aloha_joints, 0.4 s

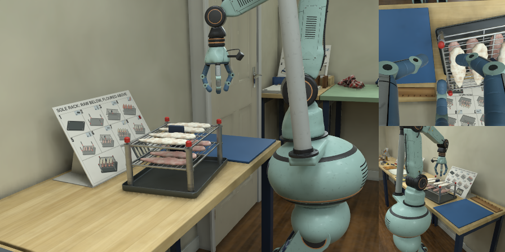R joints -19 -19 128 -2 65 -37, 247 85 291, -1 1 -100, 54 84 0, 50, tips 0 -33 146, 28 16 147, -29 16 146. Torso joints 286. Base. Camera -371 1406 495, 48 -85 -23, -88 -48 -4
[-0.339, -0.340, 2.234, -0.036, 1.134, -0.653, 0.35, 0.000, -0.033, 0.146, 0.028, 0.016, 0.147, -0.029, 0.016, 0.146, 0.286, 0.000, 0.000, 0.000]

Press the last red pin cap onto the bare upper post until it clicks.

done
